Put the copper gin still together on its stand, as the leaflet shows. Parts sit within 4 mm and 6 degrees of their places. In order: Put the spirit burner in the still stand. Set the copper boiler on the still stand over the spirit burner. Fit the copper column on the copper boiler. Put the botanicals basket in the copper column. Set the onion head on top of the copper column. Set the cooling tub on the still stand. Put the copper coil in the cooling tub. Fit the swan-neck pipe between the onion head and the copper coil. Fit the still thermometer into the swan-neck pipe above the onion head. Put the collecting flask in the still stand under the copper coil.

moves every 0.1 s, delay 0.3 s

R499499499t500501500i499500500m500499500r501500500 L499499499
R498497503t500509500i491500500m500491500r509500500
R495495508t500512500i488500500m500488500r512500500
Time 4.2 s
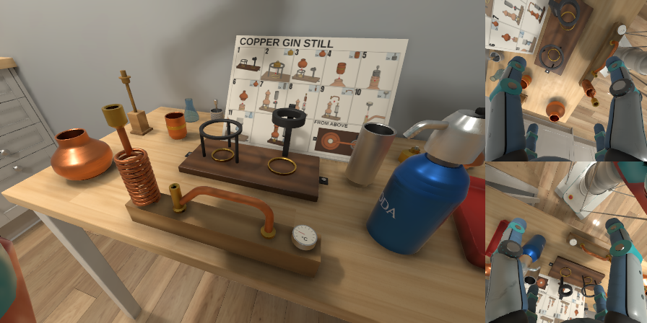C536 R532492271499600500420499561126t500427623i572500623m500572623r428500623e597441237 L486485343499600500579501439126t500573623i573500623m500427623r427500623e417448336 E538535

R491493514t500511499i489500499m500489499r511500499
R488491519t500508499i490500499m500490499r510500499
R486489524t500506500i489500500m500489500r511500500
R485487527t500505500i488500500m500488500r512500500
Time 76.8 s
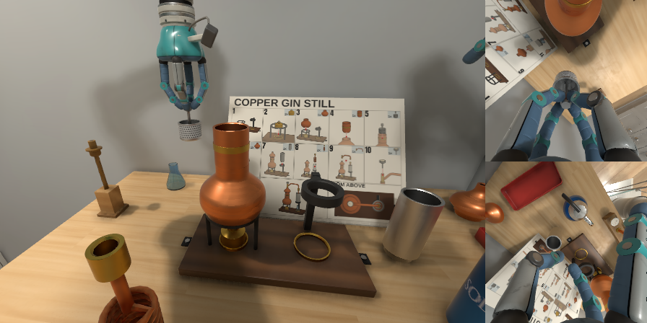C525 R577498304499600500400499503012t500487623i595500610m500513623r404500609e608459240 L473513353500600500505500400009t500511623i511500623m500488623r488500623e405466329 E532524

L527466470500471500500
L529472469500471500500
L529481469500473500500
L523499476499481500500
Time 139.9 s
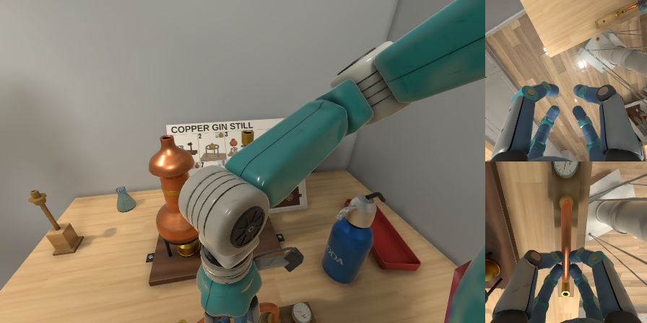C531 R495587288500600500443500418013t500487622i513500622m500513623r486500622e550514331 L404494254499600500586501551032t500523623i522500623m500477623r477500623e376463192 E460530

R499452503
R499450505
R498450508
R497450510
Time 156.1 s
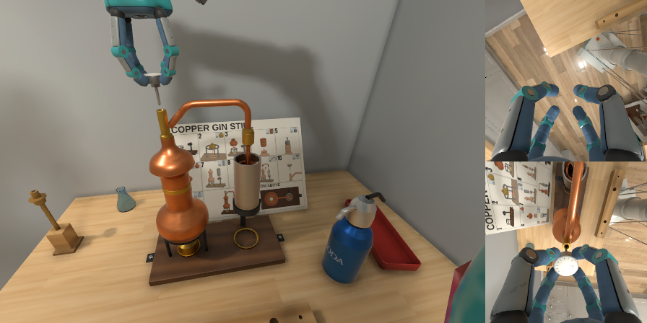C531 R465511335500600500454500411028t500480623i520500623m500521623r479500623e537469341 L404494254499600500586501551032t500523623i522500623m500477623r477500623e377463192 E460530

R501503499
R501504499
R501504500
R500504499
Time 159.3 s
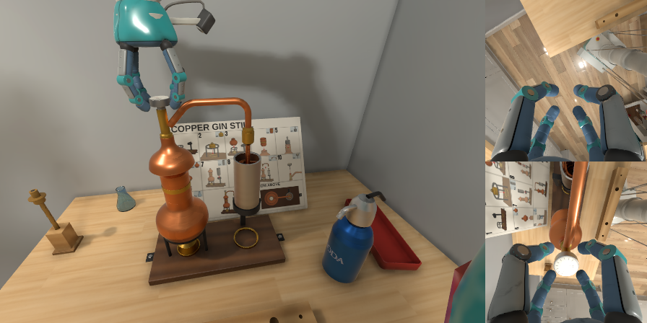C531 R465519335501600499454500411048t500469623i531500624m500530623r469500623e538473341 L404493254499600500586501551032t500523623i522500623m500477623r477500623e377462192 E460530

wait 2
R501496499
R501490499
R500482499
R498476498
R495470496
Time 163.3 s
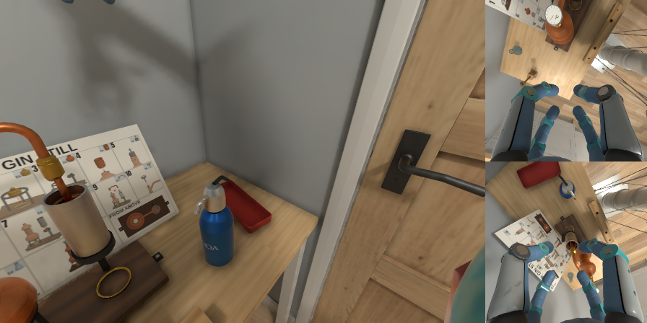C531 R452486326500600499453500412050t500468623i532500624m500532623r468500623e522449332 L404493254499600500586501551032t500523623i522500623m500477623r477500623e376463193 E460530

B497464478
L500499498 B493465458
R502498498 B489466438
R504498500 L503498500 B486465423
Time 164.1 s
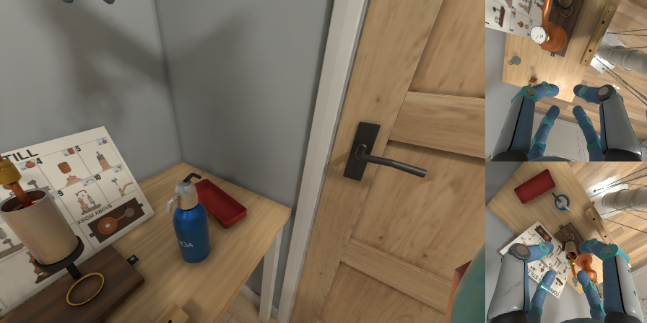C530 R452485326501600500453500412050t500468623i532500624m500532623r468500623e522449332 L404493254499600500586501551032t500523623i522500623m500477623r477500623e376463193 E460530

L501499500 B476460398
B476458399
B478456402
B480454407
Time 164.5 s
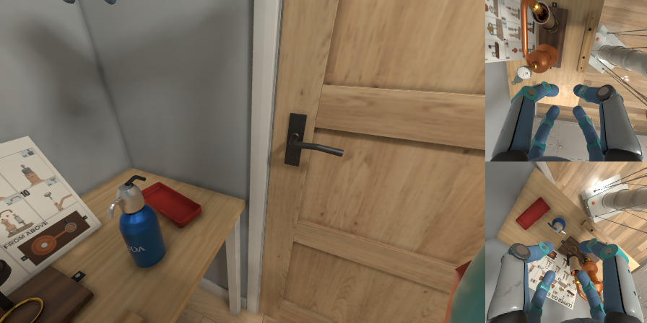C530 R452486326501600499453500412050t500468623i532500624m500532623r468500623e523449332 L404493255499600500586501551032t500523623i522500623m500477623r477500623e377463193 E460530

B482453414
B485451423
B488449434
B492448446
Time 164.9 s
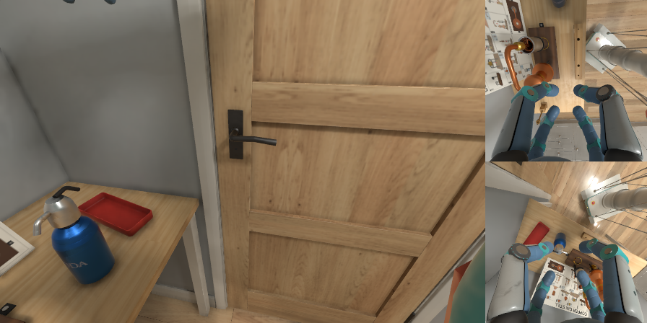C530 R452485326500600500453500412050t500468623i532500624m500532623r468500623e523449332 L404493255499600500586501551032t500523623i522500623m500477623r477500623e376463193 E460530

L499499499 B497447459
R500499501
R500500503
R497500498 L498499498
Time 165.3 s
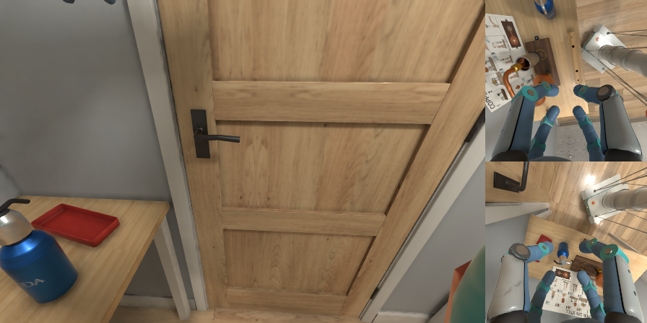C530 R452486326501600500453500412050t500468623i532500624m500532623r468500623e523449332 L404493255499600500586501551032t500523623i522500623m500477623r477500623e377463193 E460530

hold
hold
hold
hold
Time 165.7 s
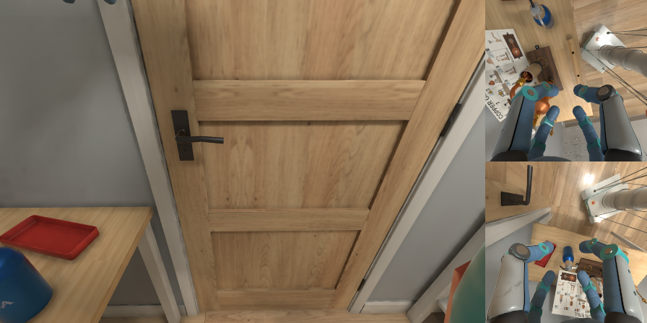C531 R452486326501600499453499412050t500468623i532500624m500532623r468500623e523449331 L404493254499600499586502551032t500523623i522500623m500477623r477500623e377462191 E460530

hold
hold
R502497496 B500500500
E510500
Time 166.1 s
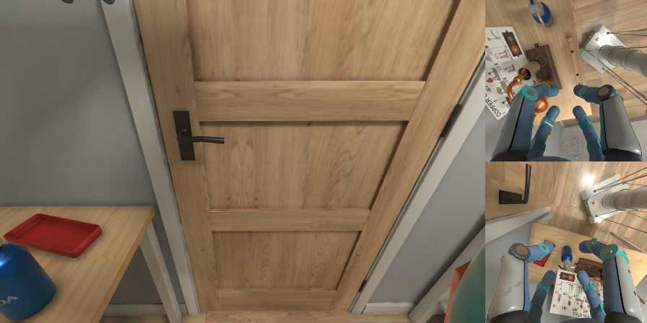C531 R452486326500600499453500412050t500468623i532500624m500532623r468500623e522449331 L404493254499600500586502551032t500523623i522500623m500477623r477500623e376462192 E460530

R503499502 L503499501 E531500
L499500502 E561500
R500499499 E593500
E620500
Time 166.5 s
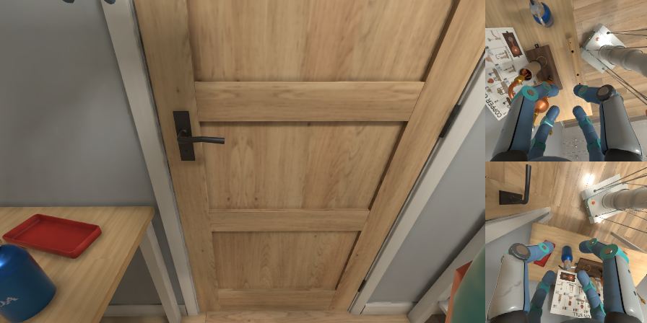C530 R453485327500600500452500412050t500468623i532500624m500532623r468500623e523449332 L405493255499600500587501550032t500523623i522500623m500477623r477500623e376462194 E460530

E641500
E653500
E655500
E646500
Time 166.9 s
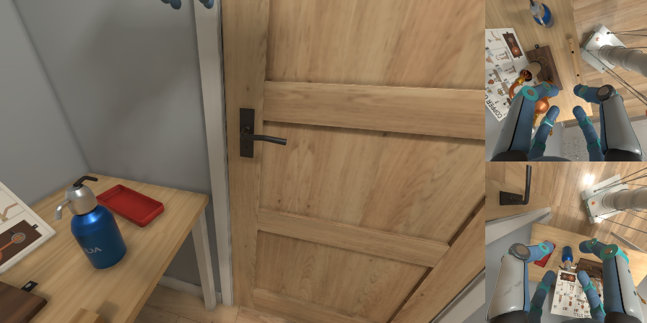C531 R489486337500600499426500433050t500468623i532500624m500532623r468500623e557449318 L419493286499600500598501518032t500523623i522500623m500477623r477500623e372462237 E480530

E628500
R499498499 L499498498 E602500
E569500
hold
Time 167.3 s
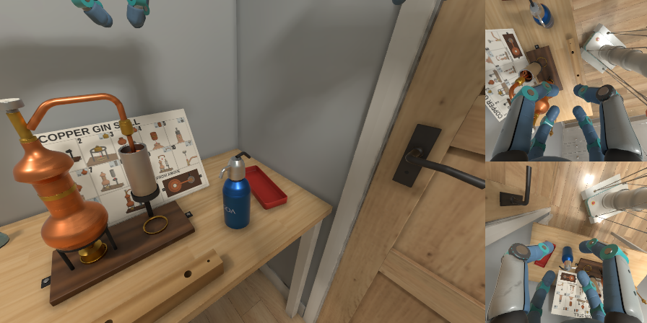C531 R558486321500600499400500493050t500468623i532500624m500532623r468500623e600449264 L472493324499600501588501453032t500523623i522500623m500477623r477500623e405462314 E518530

hold
hold
hold
hold
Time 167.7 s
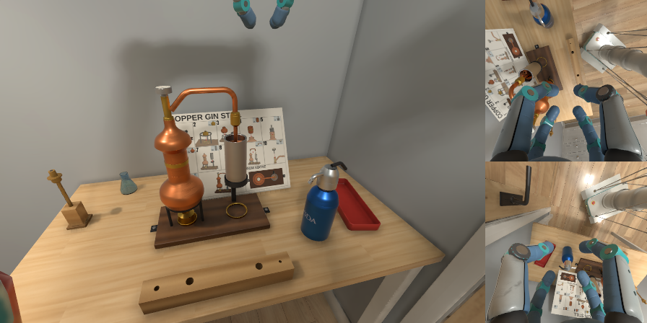C531 R588486294500600499404500529050t500468623i532500624m500532623r468500623e606449226 L508493327499600501566501425032t500523623i522500623m500477623r477500623e442462343 E539530

hold
hold
L499500499500500498500t500507500i508500500m500492500r493500500
L497502501499499495500t500516500i516500500m500484500r484500500e486498500
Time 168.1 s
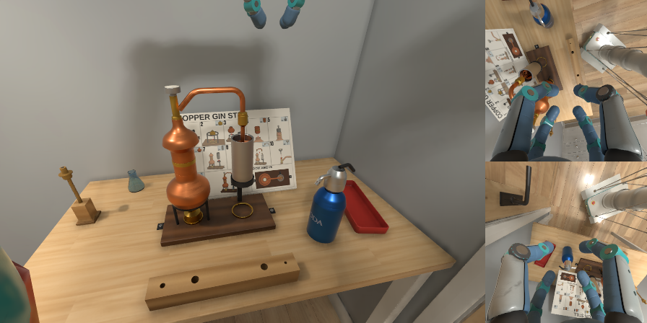C531 R589486293500600499405500531050t500468623i532500624m500532623r468500623e606449224 L510493327499600501565501424032t500523623i522500623m500477623r477500623e444462344 E540530

L494503509499498494500e477494499
L490503517499497493500e473497498
L486502523498496493500
L483502526498495493500
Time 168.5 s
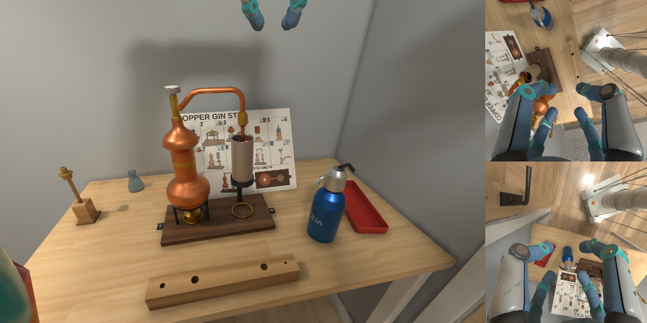C531 R589486293499600499405500531050t500468623i532500624m500532623r468500623e606449224 L509494328503600501565499424046t500530623i529500623m500471623r471500623e441462344 E540530

L478503529498493493500
L474503530498492494500
L468502531498491494500
L463502531498490494500
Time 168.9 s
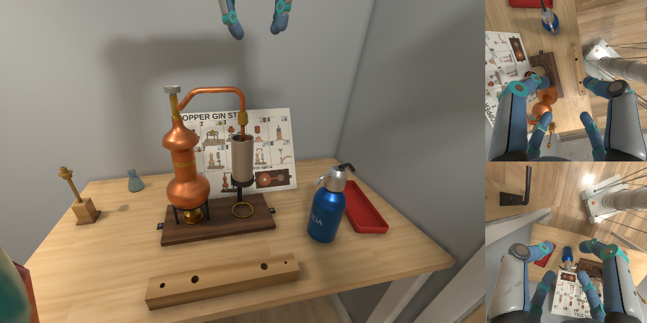C531 R589486293500600499405500531050t500468623i532500624m500532623r468500623e606449224 L504495337513599499569490428063t500539623i538500623m500462623r462500623e428462342 E540530

L458502528498489495500
L454503525498489496500
L452503522499489496500
L451503518499489497500
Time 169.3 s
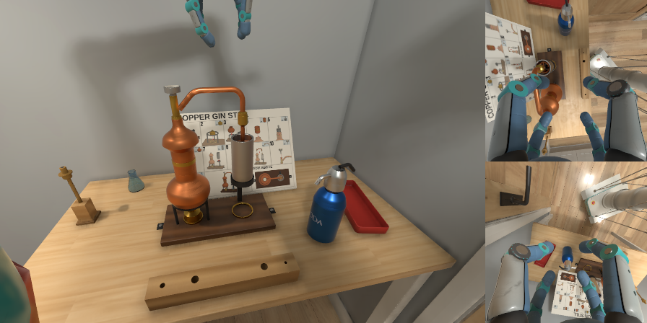C531 R589486293499600499405500531050t500468623i532500624m500532623r468500623e606449224 L491497351522597498577481439064t500539623i538500623m500462623r461500623e410462337 E540530

L449503514498489497500
L449503512498489497500
L448504509499489498500
L448505506499489499500
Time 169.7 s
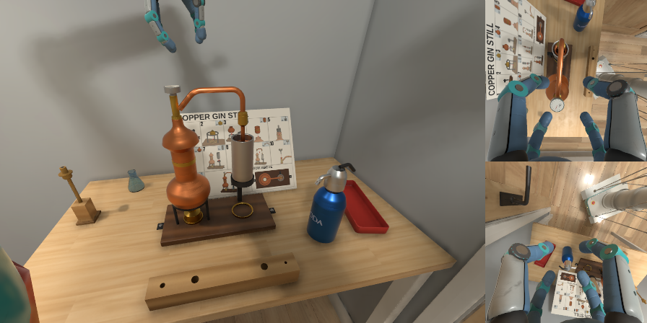C531 R589486293500600499405500531050t500468623i532500624m500532623r468500623e606449224 L470499361528596500585475453064t500539623i538500623m500462623r461500623e393455325 E540530

L447505504499488499500
L447506502499488499500e491479471
L447507500500488499500
L448508498500488499500
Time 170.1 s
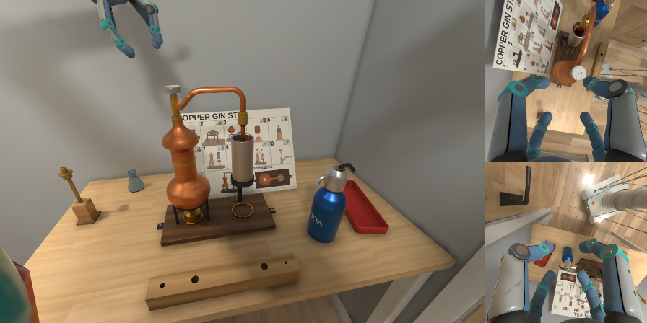C531 R589486293500600499405500531050t500468623i532500624m500532623r468500623e606449224 L448501366531595502590471469064t500539623i538500623m500462623r461500623e384442310 E540530

L448510496500488500500
L449511495501487500500
L450514494502486499500
L454515493502486500500
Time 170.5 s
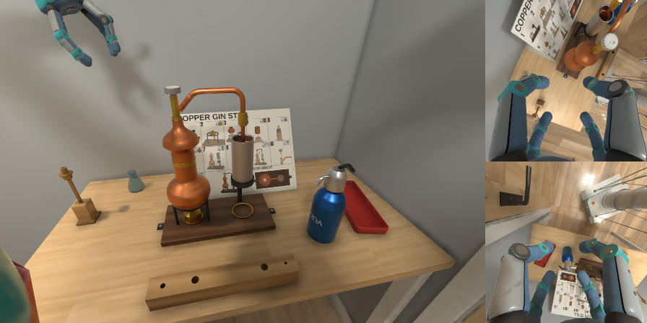C531 R589486293500600499405500531050t500468623i532500624m500532623r468500623e607450224 L425505366532594508594469486064t500539623i538500623m500462623r461500623e381434298 E540530

L471509495501491500500
hold
R500499500 L500499500
L501499500500500501500
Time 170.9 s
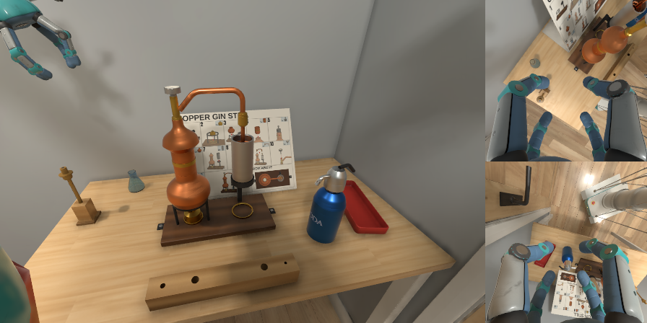C531 R589486293500600499405500531050t500468623i532500624m500532623r468500623e607450224 L403511364531594517595468505064t500539623i538500623m500462623r461500623e379430290 E540530

hold
hold
L484510498503493500500
L469521497505485500500
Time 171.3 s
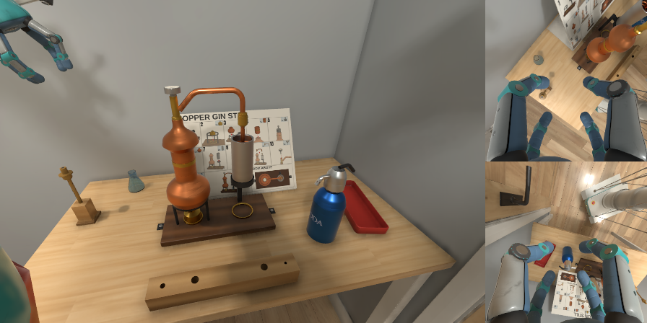C531 R589486293500600499405500531050t500468623i532500624m500532623r468500623e606450224 L401512363530594518595468507064t500539623i538500623m500462623r461500623e379430289 E540530

L470527499506483500500
L479530502508483500500
L490532507509483500500
L498534512509484500500
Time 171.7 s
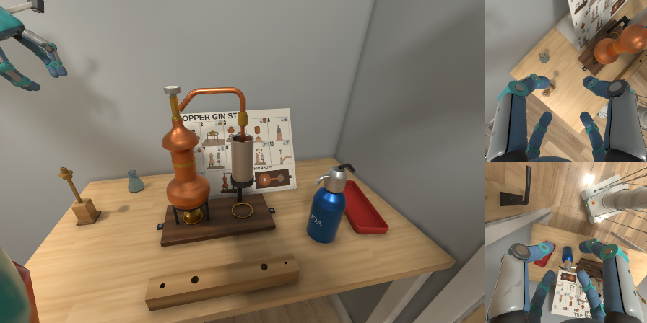C531 R589486293500600499405500531050t500468623i532500624m500532623r468500623e606450224 L394517363528593524593468516064t500539623i538500623m500462623r461500623e379430288 E540530

L505538517510485501500
L510540520511485501500
L514541522512486500500
L516542523512488500500
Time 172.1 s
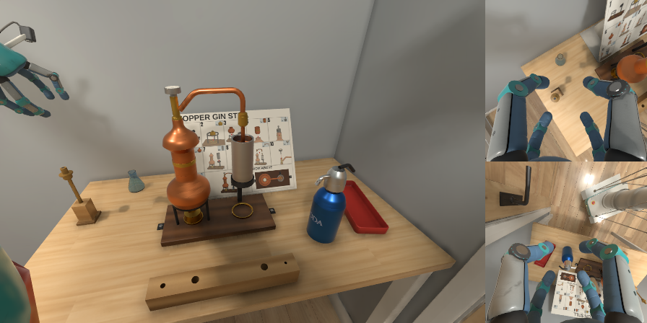C530 R589486293500600499405500531050t500468623i532500624m500532623r468500623e606450224 L389531367520589542587464535064t500539623i538500623m500462623r461500623e378434292 E540530

L515543523511488501500
L514544521511488501500
L515544520511490501500
L516543519510491500500
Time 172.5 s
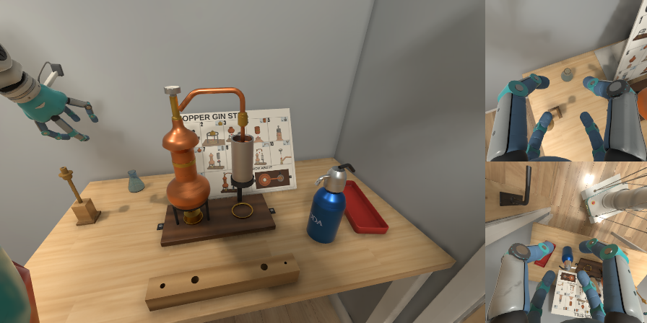C531 R589486293500600499405500531050t500468623i532500624m500532623r468500623e606450224 L395549377509580559579458545064t500539623i538500623m500462623r461500623e382444309 E540530

L512543514510491500500e511555517
L507542508509492500500e512554512
L505539504508494500500
L500537499507494500500
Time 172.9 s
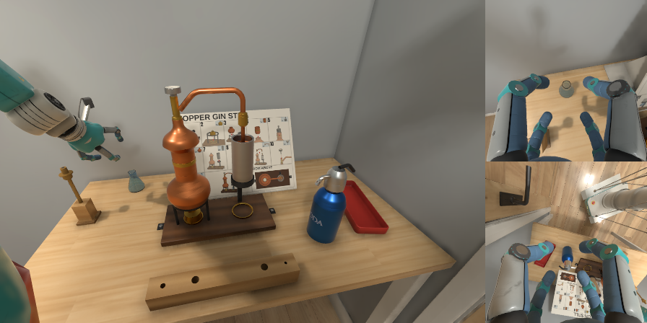C531 R589486293500600499405500531050t500468623i532500624m500532623r468500623e607450224 L401569386498570572571451550064t500539623i538500623m500462623r461500623e383469319 E540530

L500532499506495500500
L500528499505495500500
L500524499504496500500
L500520499503497500500
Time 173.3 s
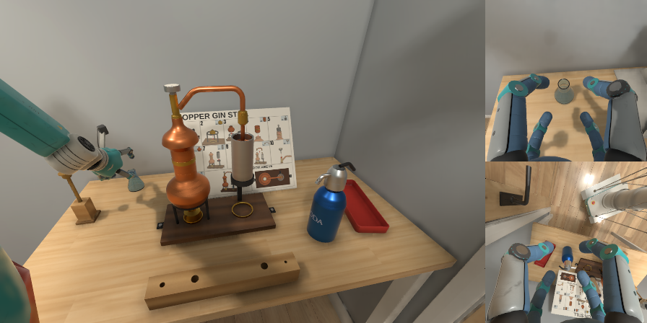C531 R589485293500600499405500531050t500468623i532500624m500532623r468500623e606449224 L403586389490561579566444551064t500539623i538500623m500462623r461500623e387489322 E540530

L500515499502498500500
L500510499502499500500
L500505499
hold
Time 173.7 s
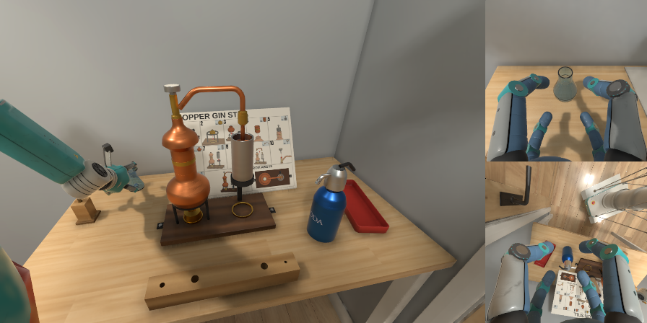C531 R589485293500600499405500531050t500468623i532500624m500532623r468500623e606449224 L403598389485556582563441551064t500539623i538500623m500462623r461500623e391503320 E540530

hold
hold
L498501507t500495500i495500500m500505500r505500500
L497503514
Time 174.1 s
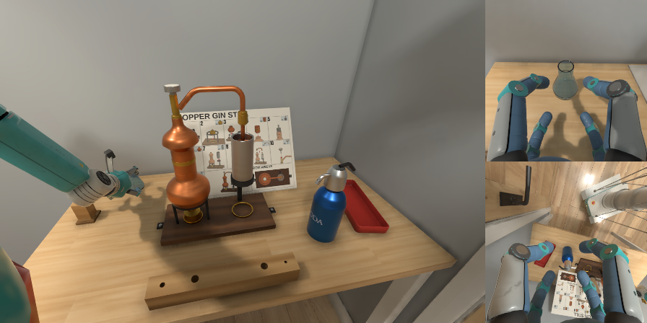C531 R589485293500600499405500531050t500468623i532500624m500532623r468500623e606449224 L403601389485554583562440551064t500539623i538500623m500462623r461500623e393506319 E540530

L497503517t500495500i495500500m500505500r505500500
L497503517t500497499i495500499m500505499r504500499
L497502514t500493498i489500497m500511497r510500497
L497501510t500499500i499500500m500501500r501500500
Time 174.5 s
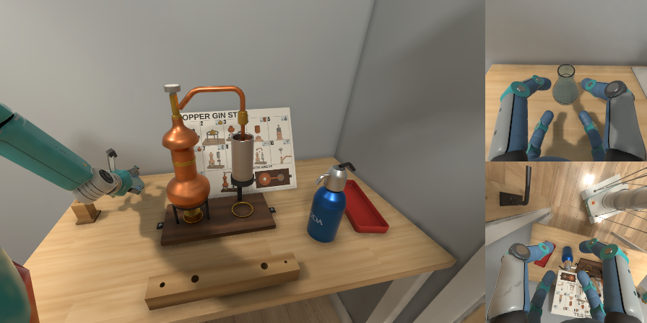C531 R589485293500600499405500531050t500468623i532500624m500532623r468500623e606449224 L402602393485554583562440551056t500535623i535500623m500465623r465500623e395508320 E540530

L498500506t500501501i503500501m500497501
hold
hold
Li501500500m500499500
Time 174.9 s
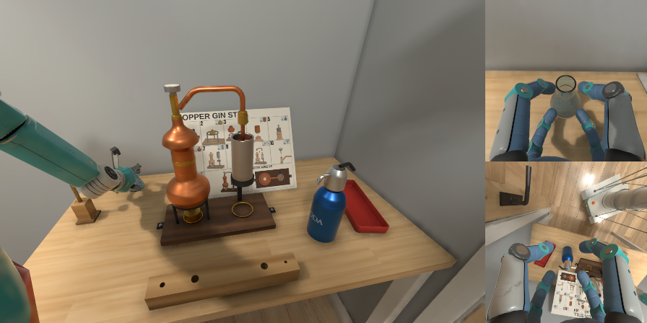C531 R589485293500600499405500531050t500468623i532500624m500532623r468500623e606449224 L401603399485554583563441551046t500531622i529500622m500471622r470500622e398511320 E540530

Lt500496500i496500500m500504500r503500500
Lt500488500i488500500m500512500r511500500
Li488500500m500512500r511500500
Lt500497499i496500499m500504499r503500499
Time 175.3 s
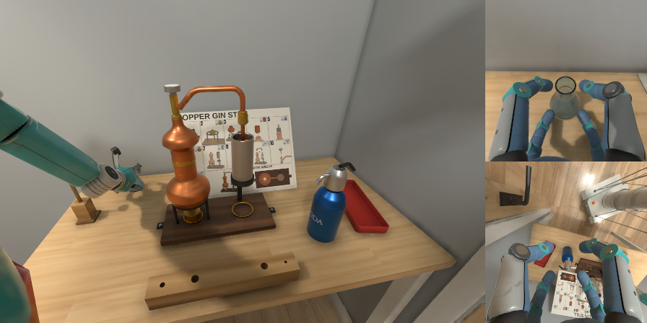C531 R589485293500600499405500531050t500468623i532500624m500532623r468500623e606449224 L401604399485554583562440551051t500532623i533500623m500467623r468500623e399512321 E540530

L500499499t500495497i492500496m500506497r506500497
Lt500491495i486500493m500511494r511500495
Lt500489495i485500493m500512494r512500495
L503495496t500488495i484500493m500510496r510500496
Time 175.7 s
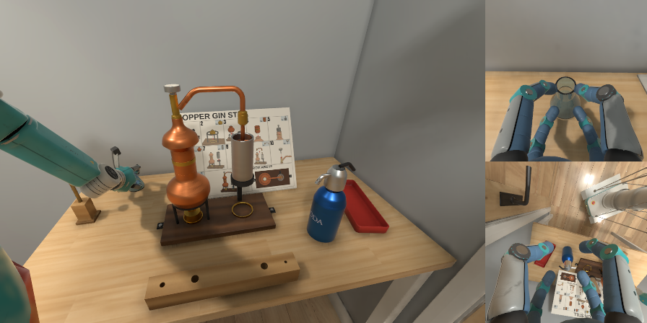C531 R589485293500600499405500531050t500468623i532500624m500532623r468500623e606449224 L401603399485554583562441551034t500525624i526500624m500477623r477500622e398511321 E540530

L506492493500501500500t500489496i484500494r504500499
L508491488i485500495r502500500
L512491483500502500500m500501500
L516490478500503500500
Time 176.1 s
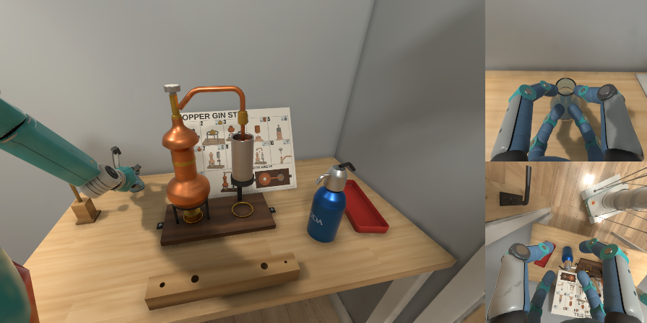C531 R589485293500600499405500531050t500468623i532500624m500532623r468500623e606449224 L402603398485554583562440551021t500523622i524500622m500489617r489500617e398511321 E540530

L518490474500503500500
L520491470500503500500
L522491467500503500500
L525491463500504500500
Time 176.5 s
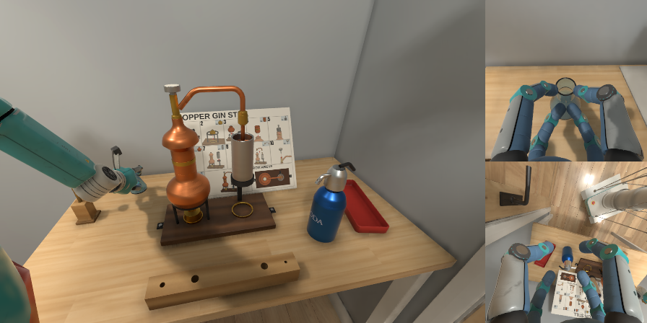C531 R589485293500600499405500531050t500468623i532500624m500532623r468500623e606449224 L408599390488554583564441548019t500522622i524500623m500490617r490500618e394506321 E540530

L526492460500504500500
L527492458501504500500
L528493456501504500500
L529494456500504500500
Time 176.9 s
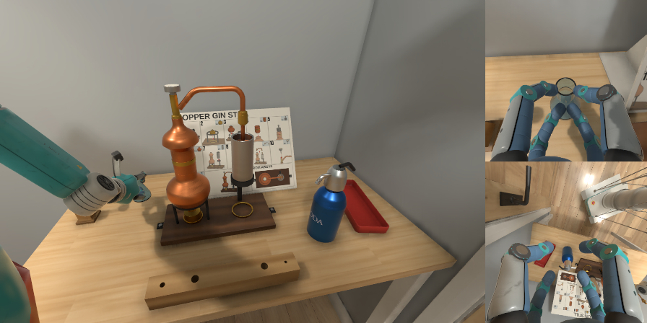C531 R589485293500600499405500531050t500468623i532500624m500532623r468500623e606449224 L419596374492555583567441545019t500522622i524500623m500490617r490500618e391503320 E540530

L530494457500504500500e506512497
L530495457500504500500
L531495458500504500500
L534496460500504500500t500490496i484501493
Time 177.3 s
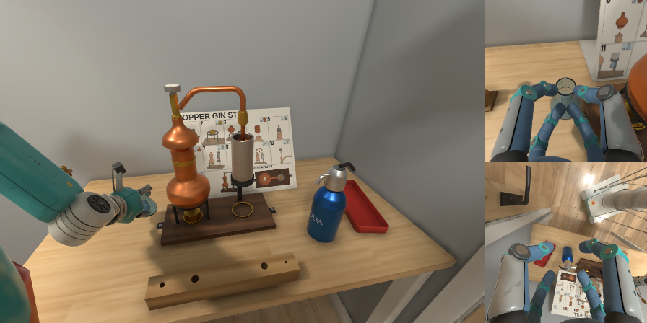C531 R589485293500600499405500531050t500468623i532500624m500532623r468500623e606449224 L432593356497554584569441541019t500522622i524500623m500490617r490500618e390506317 E540530

L537496464500504500500
L542496470500505500500
L546497478500505500500
L549499492500503500500
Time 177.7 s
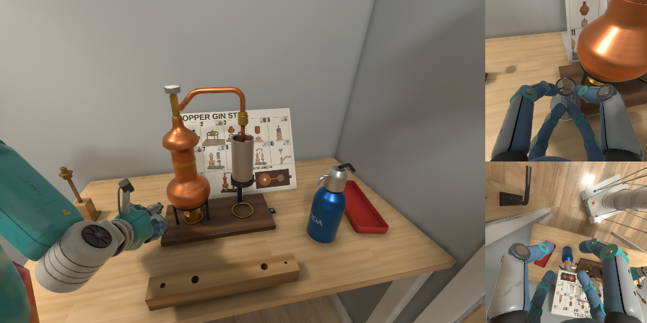C531 R589486293500600499405500531050t500468623i532500624m500532623r468500623e606449224 L446592338502554584572441537019t500523622i523500623m500490617r490500618e394514315 E540530

L550500504500502500500
L547501512500502500500
L543502517
L537503519
